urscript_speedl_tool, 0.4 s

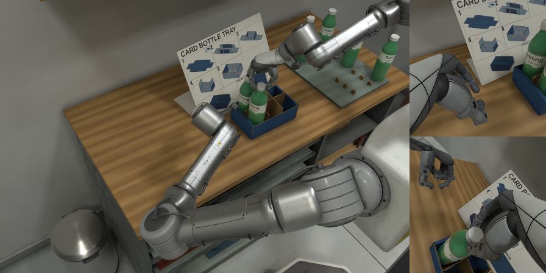R 201 888 1007, -1 100 -2, -95 0 31, 23, tips 15 28 134, 26 67 136, 7 67 135, -12 46 60. L 43 974 905, 36 91 23, 53 0 -85, 6, tips 17 -35 122, 18 -66 123, 7 -47 80, -11 -43 71. Base. Camera 1115, 1 75 66, 100 -1 0

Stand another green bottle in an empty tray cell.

speedl(in_tool([-0.001, 0.000, 0.032, 0.00, 0.00, 0.00]), a=5) # right
rq_move(236) # right
set_thumb([0.000, 0.000, 0.000]) # right
set_index([0.000, 0.000, 0.000]) # right
set_middle([0.000, 0.000, 0.000]) # right
set_ring([0.000, 0.000, 0.000]) # right
speedl(in_tool([0.000, 0.000, 0.000, 0.00, 0.00, 0.00]), a=5) # left
rq_move(240) # left
set_thumb([0.000, 0.000, 0.000]) # left
set_index([0.000, 0.000, 0.000]) # left
set_middle([0.000, 0.000, 0.000]) # left
set_ring([0.000, 0.000, 0.000]) # left
set_base([0.000, 0.000, 0.000])
